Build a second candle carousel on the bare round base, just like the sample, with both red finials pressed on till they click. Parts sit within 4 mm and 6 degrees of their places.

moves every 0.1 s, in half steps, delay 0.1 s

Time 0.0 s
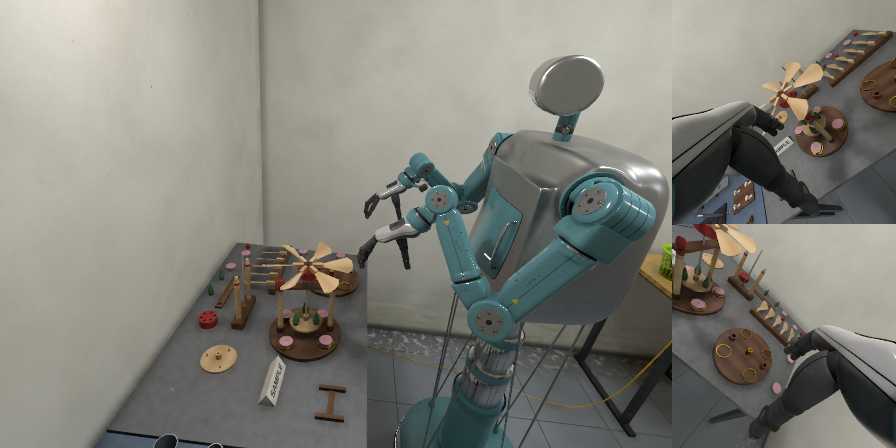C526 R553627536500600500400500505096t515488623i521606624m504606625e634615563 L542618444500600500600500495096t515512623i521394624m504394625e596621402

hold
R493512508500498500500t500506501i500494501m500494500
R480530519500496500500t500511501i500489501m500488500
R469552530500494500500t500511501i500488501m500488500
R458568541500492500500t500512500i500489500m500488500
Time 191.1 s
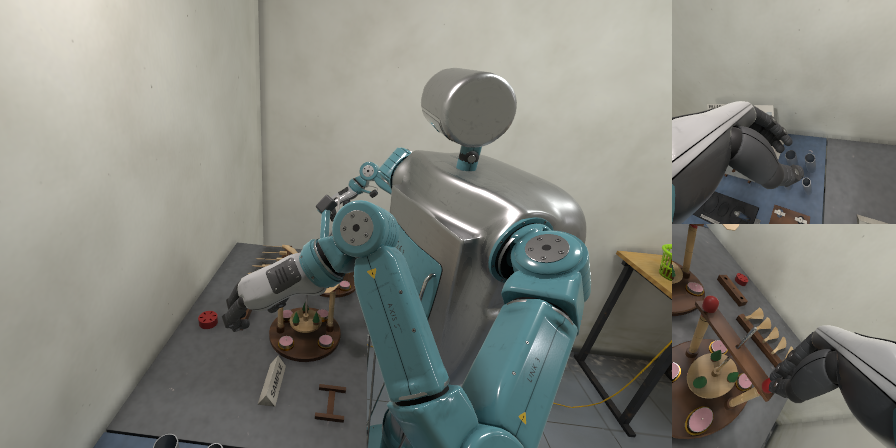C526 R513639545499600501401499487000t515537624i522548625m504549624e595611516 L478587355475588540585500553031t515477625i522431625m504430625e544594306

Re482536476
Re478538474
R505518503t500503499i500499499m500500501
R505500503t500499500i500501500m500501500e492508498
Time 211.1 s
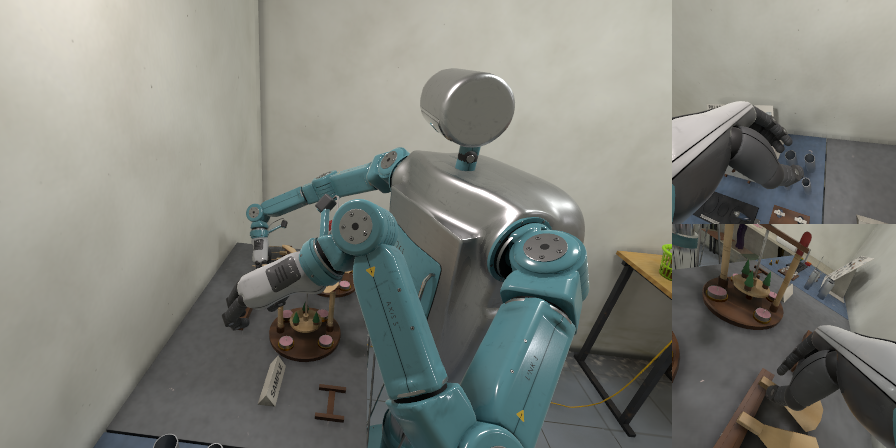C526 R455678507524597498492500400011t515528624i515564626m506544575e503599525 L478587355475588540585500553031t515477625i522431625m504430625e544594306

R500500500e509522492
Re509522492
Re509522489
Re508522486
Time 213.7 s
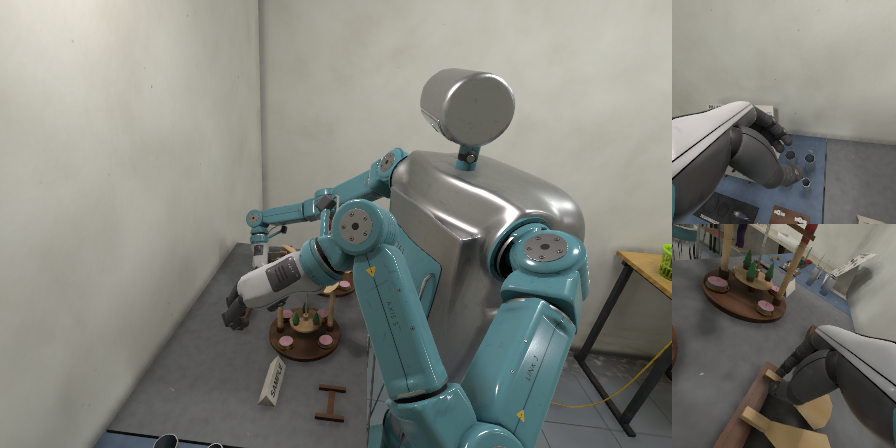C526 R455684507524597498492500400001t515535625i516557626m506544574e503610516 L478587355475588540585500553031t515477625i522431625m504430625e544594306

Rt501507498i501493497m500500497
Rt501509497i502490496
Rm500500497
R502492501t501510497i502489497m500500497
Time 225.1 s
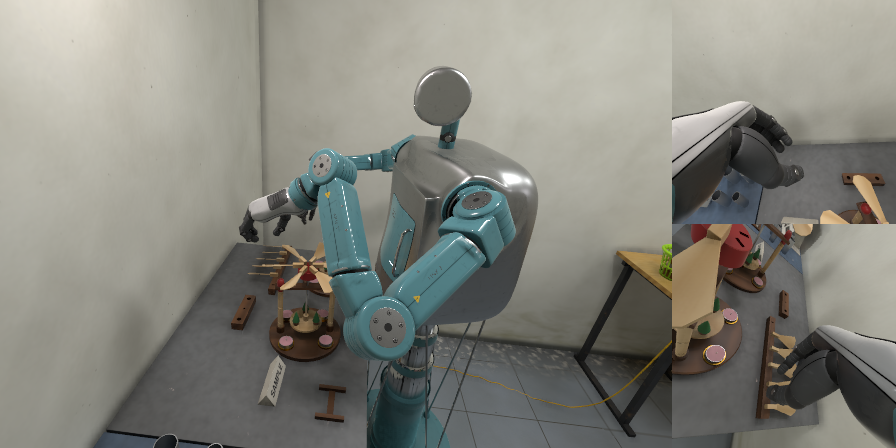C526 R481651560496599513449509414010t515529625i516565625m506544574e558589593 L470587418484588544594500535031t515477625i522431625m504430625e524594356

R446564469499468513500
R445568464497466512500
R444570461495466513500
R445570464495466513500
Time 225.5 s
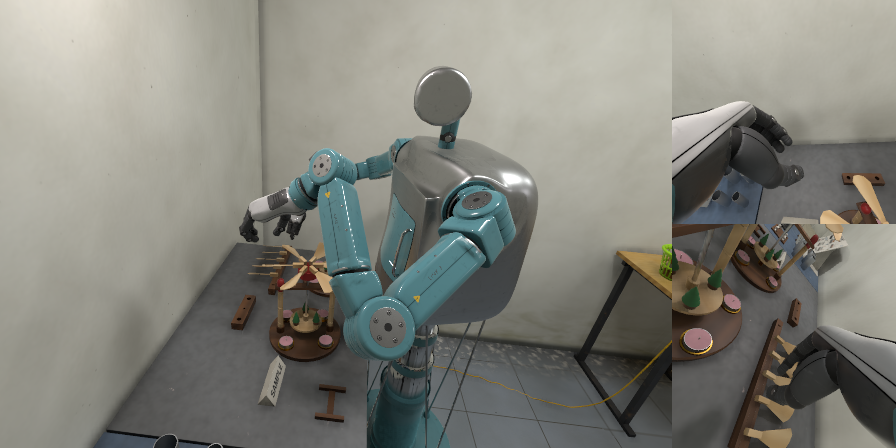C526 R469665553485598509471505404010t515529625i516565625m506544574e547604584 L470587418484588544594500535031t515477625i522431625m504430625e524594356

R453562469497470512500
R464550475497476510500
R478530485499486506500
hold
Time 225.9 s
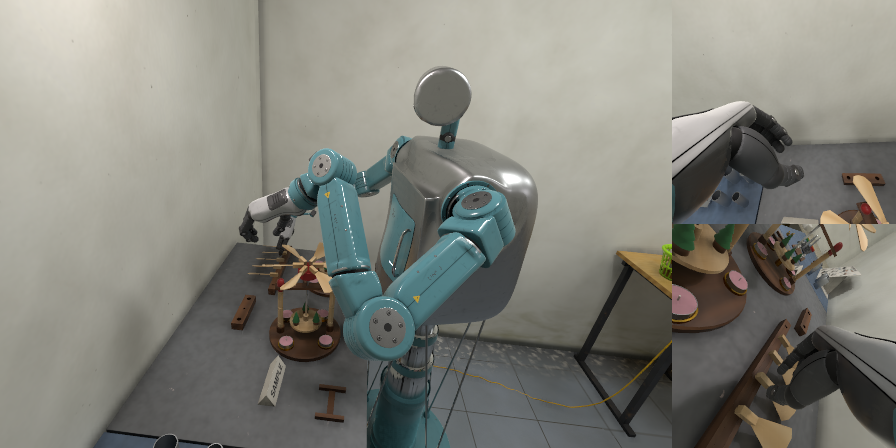C526 R460676547477597503489500401010t515529625i516565625m506544574e538612575 L470587418484588544594500535031t515477625i522431625m504430625e524594356

hold
R500500500
hold
Re495488509
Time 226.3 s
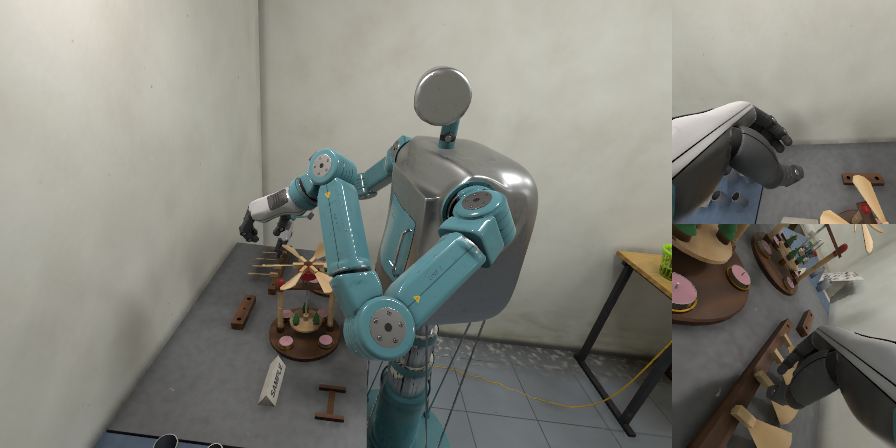C526 R459678546476597502492500400010t515529625i516565625m506544574e537613574 L470587418484588544594500535031t515477625i522431625m504430625e524594356

Re492474518
Re489466524
Re488466521
Re486466517
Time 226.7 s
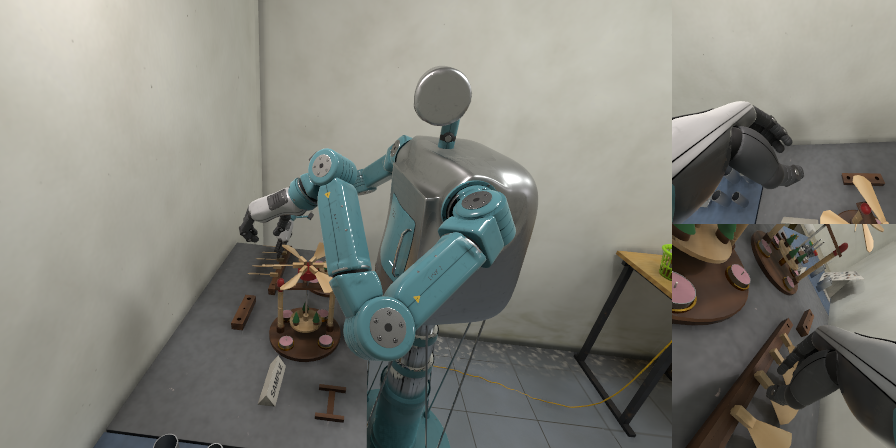C526 R459678546476597503491500400010t515529625i516565625m506544574e536609577 L470587418484588544594500535031t515477625i522431625m504430625e524594356

Re484466516
Re485468514
Re485472510
Re483470509
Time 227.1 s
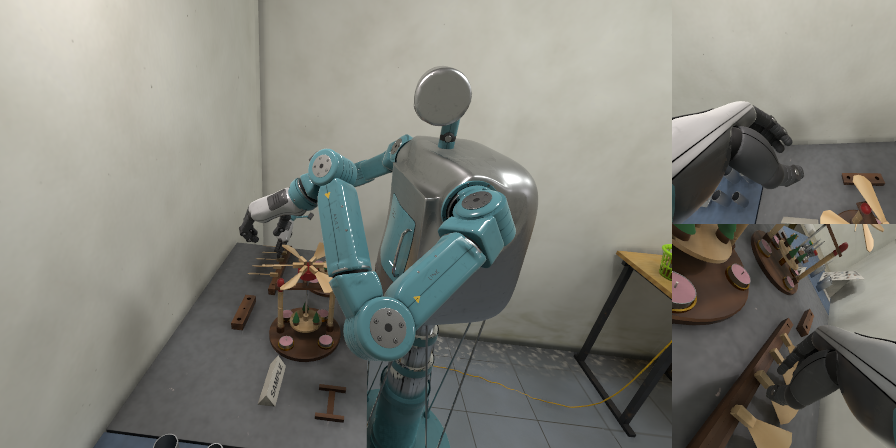C526 R459678546476597502491500400010t515529625i516565625m506544574e533601581 L470587418484588544594500535031t515477625i522431625m504430625e524594356

hold
hold
hold
R503502499
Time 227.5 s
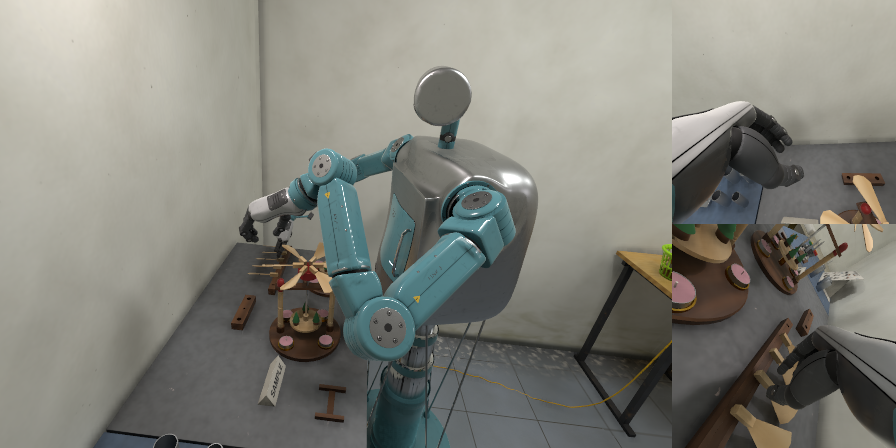C526 R459678546476597502491500400010t515529625i516565625m506544574e531597582 L470587418484588544594500535031t515477625i522431625m504430625e524594356

R501512498
R499522497498498499500
R499528497
R500526500
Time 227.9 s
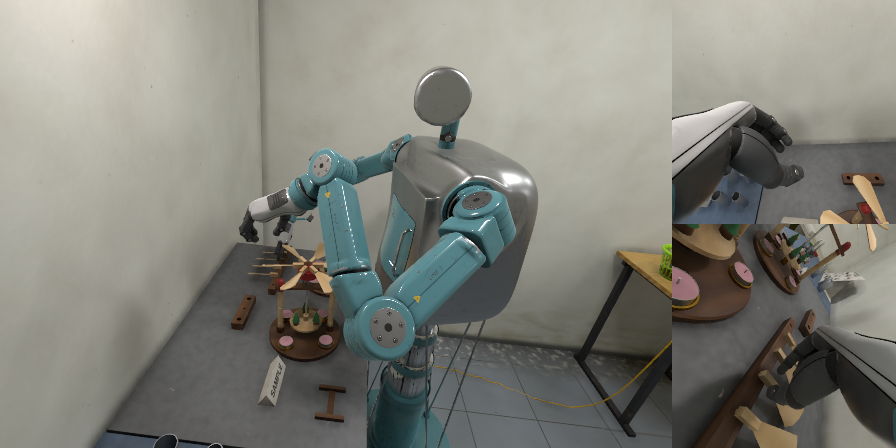C526 R459681546476597501492499400010t515529625i516565625m506544574e530599580 L470587418484588544594500535031t515477625i522431625m504430625e524594356

R500516500
hold
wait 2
Rt500506500i500496500
hold
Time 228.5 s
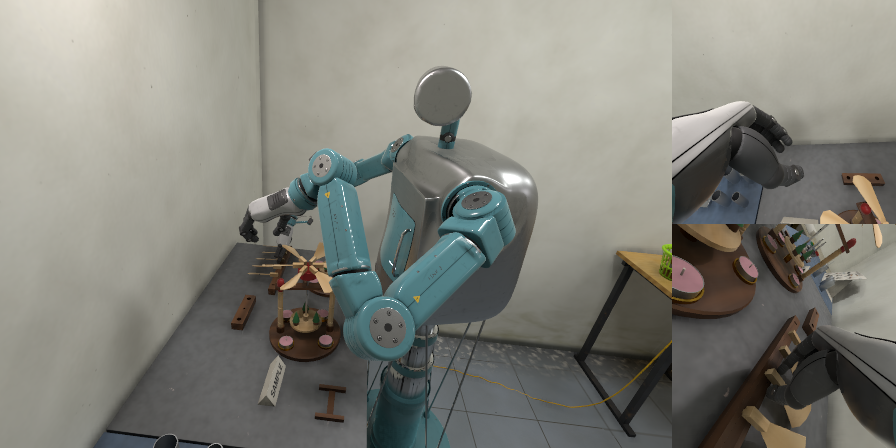C526 R459684546476597501492499400010t515529625i515565625m506544574e529601579 L470587418484588544594500535031t515477625i522431625m504430625e524594356

Rt500506500i500495500
Rt500505500i500495500
Rt500505500i501495500
Rt500500499i501494500
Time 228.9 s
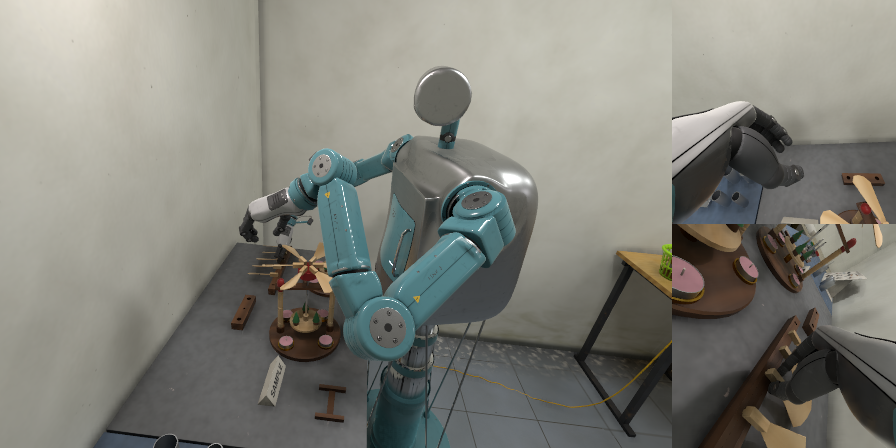C526 R459684546476597501492499400002t515535625i515561626m506544574e529601579 L470587418484588544594500535031t515477625i522431625m504430625e524594356

Ri501493500
Rt501505499i501496499
Rt501511498i501493497m500500498
Rt501514496i502491495m500500497
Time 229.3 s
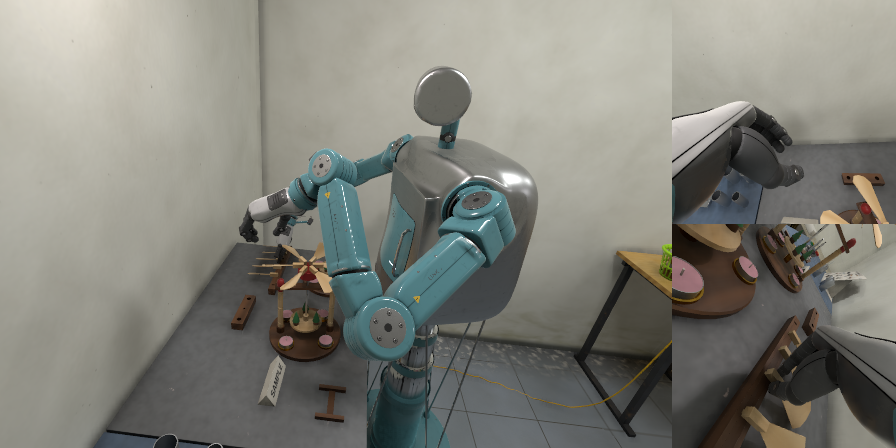C526 R459684546476597501492499400000t515535624i516557627m506544574e529601579 L470587418484588544594500535031t515477625i522431625m504430625e524594356

R502492501t501513496i502490495m500500497
R500476500t501508498i501492497m500500497e499478513
R501456498501492498500t501508498i501491497m500500497
R504440498501476498500t501505499i501494498m500500497
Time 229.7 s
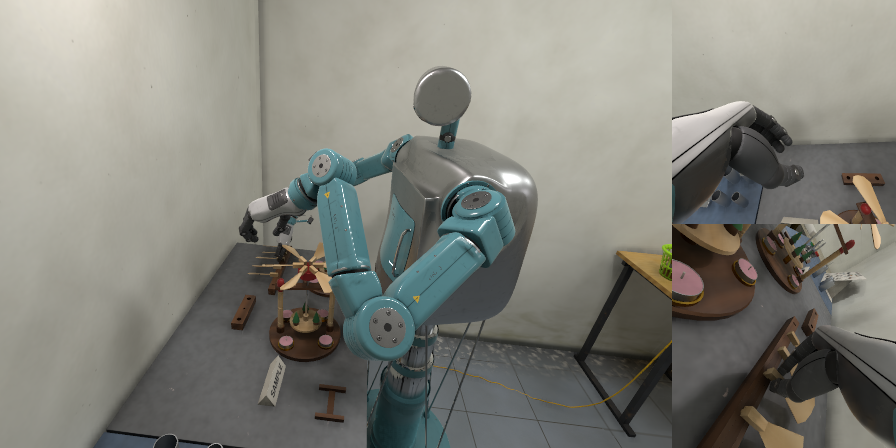C526 R459682546476597501492500400000t515538624i516558626m507544571e530600580 L470587418484588544594500535031t515477625i522431625m504430625e524594356

R514430492503462499500m500500497
R529420482503450499500t501506498m500500497
R544418475501446498500t501507498i501493498
R554424466501448498500t501508497i501492497m500500498
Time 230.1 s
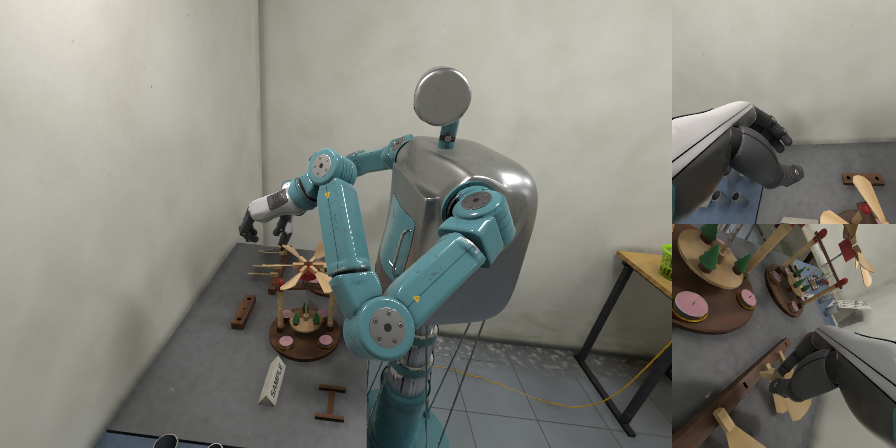C526 R462667543477597497518501402000t515537625i516558626m507544567e529593583 L470587418484588544594500535031t515477625i522431625m504430625e524594356

R559430462501452498500t501509497i501491497
R561432461501454498500t501510497i501490497m500501498
R561430461498456499500t502511497i502489497m500501498
R559428462498458499500i502489496
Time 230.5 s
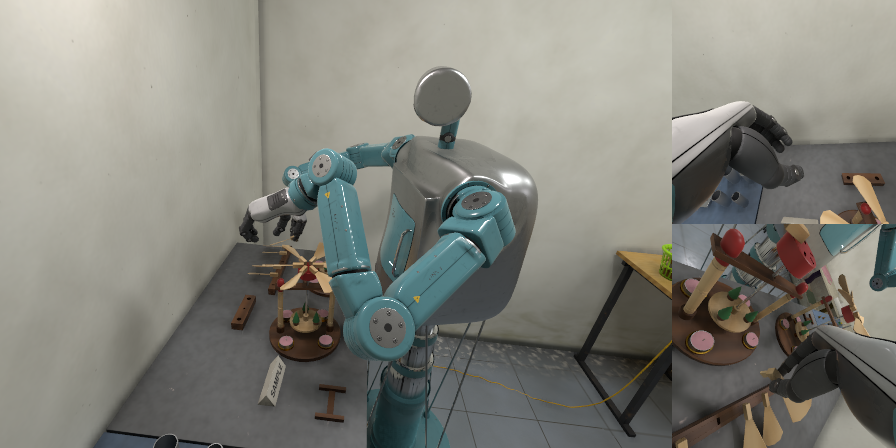C526 R475651536479597490552502414000t515538624i516558626m507544565e531586587 L470587418484588544594500535031t515477625i522431625m504430625e524594356

R557426466498458499500m500500499
R554422466500458500500m500500499
R553422468498456499500
R556424470498454499500e486482496
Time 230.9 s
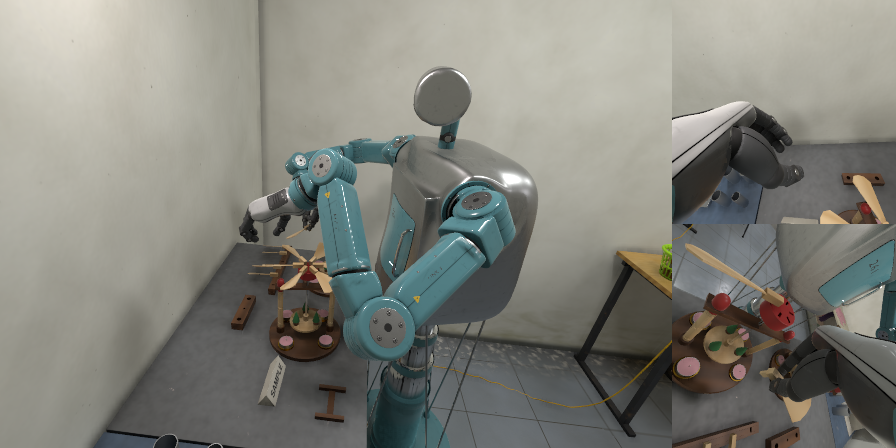C526 R487635528483597484575503434000t515538625i516558626m507545563e532581589 L470587418484588544594500535031t515477625i522431625m504430625e524594356

R562436473498452499500
R569458477497450498500
R570482483498450496500
R562502489498456496500
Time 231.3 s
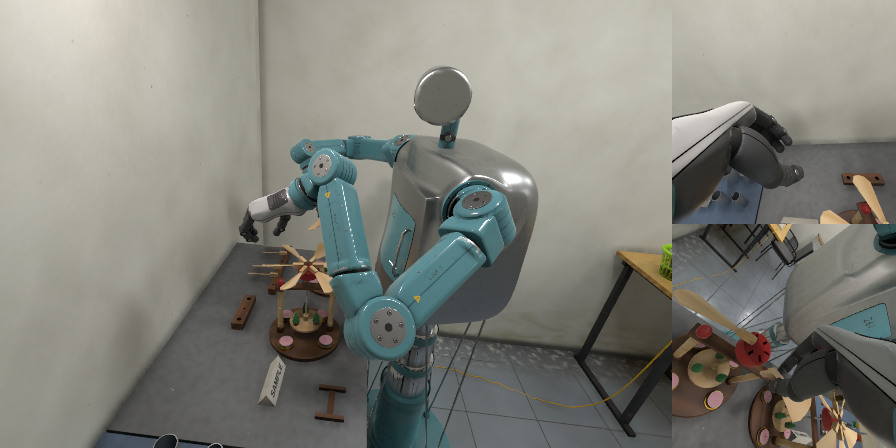C526 R501622522490597478593502465000t515538625i516558626m507545563e530579588 L470587418484588544594500535031t515477625i522431625m504430625e525594356

R542510494499470497500t501509497i501491497
R520506498499486497500t501508497
Rt501505499i501495499m500500501
Rm500499502
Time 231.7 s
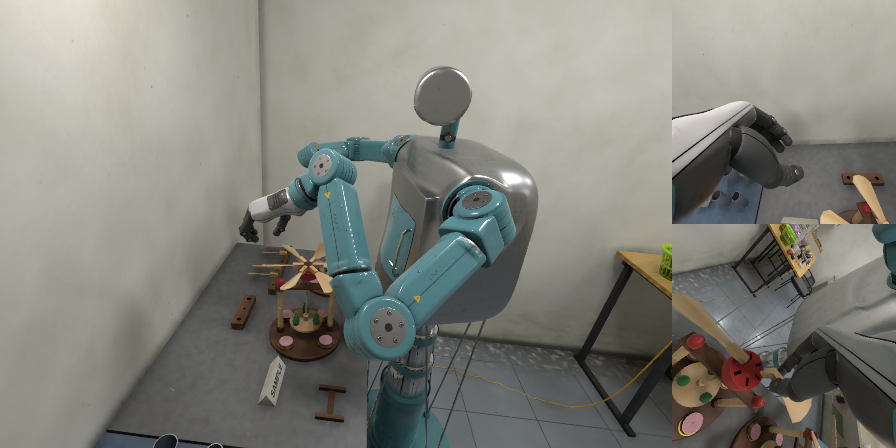C526 R510623521496597476599501487000t515538625i516558626m507545563e529580587 L470587418484588544594500535031t515477625i522431625m504430625e525594356

Rm500499503
R499504502496504502500i501494498m500499503
R498508503486508508500
R500508504484508512500
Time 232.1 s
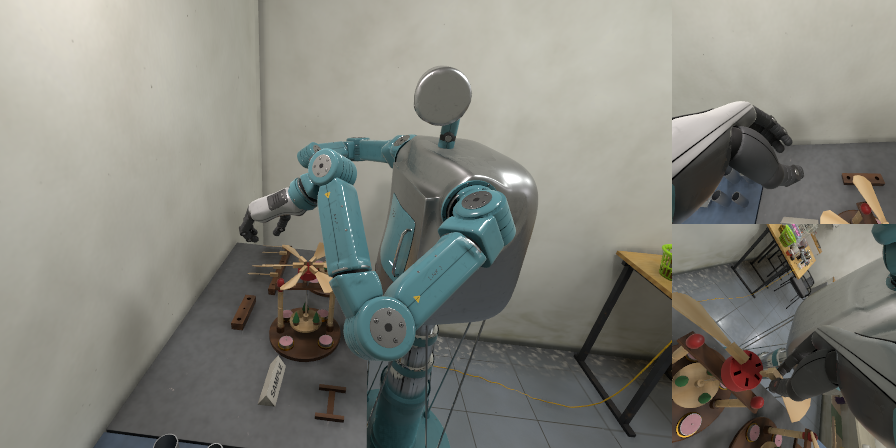C526 R510623521496597475599500486000t515538625i516559626m507544566e529580588 L470587418484588544594500535031t515477625i522431625m504430625e525594356

R501506503
R500508500
R498516499
R500516500
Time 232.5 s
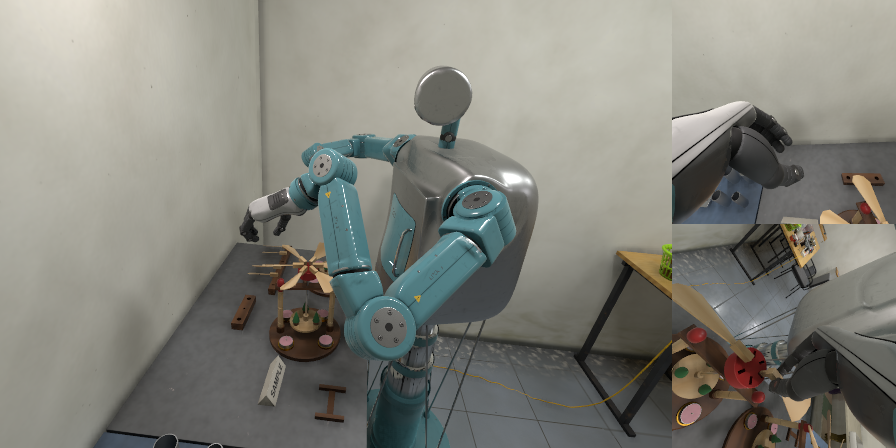C526 R510625521490594468598504482000t515537625i516558626m507544567e534578590 L470587418484588544594500535031t515477625i522431625m504430625e525594356

hold
hold
hold
R498504499
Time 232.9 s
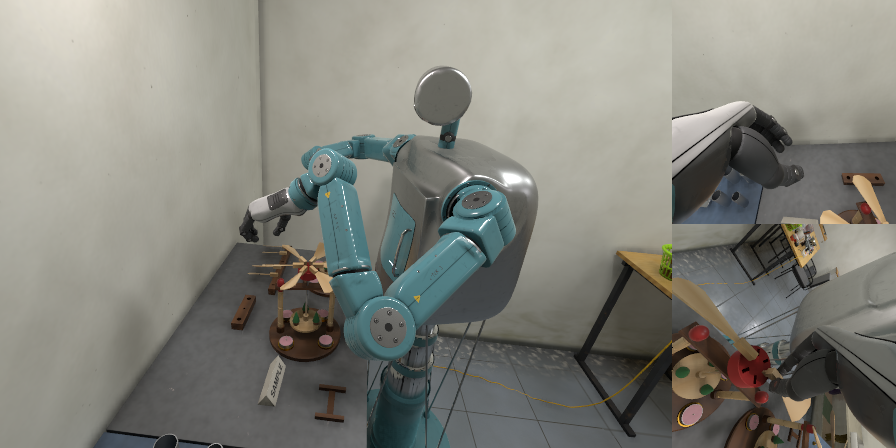C526 R510627521490594468598504482000t515537625i516558626m507544567e534578590 L470587418484588544594500535031t515477625i522431625m504430625e525594356

R497508498502502501500
R496510495504502500500
R494508494504502500500
R495504497504502500500
